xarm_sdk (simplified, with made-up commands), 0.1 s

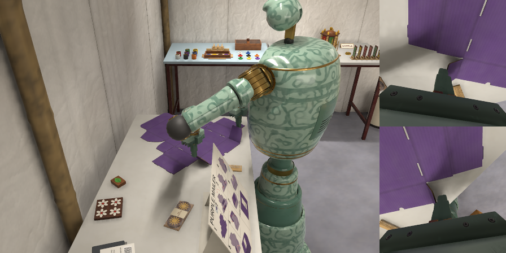R 306 -83 74, -6 0 -100, -2 -100 0, 0. L 314 271 75, -6 1 -100, -2 -100 -1, 0. Base. Camera -538 1195 982, 59 -62 -51, -74 -68 -3
right.set_servo_cartesian([306.5, -82.7, 74.4, -179.9, 3.3, -1.1])
right.set_gripper_position(0)
left.set_servo_cartesian([314.4, 271.4, 74.8, -179.4, 3.3, -1.3])
left.set_gripper_position(0)
base.move(0.0, 0.0, 0.0)

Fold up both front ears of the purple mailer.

right.set_servo_cartesian([307.6, -51.6, 77.0, -179.5, 3.3, -0.9])
left.set_servo_cartesian([314.0, 240.6, 76.4, -180.0, 3.3, -1.4])
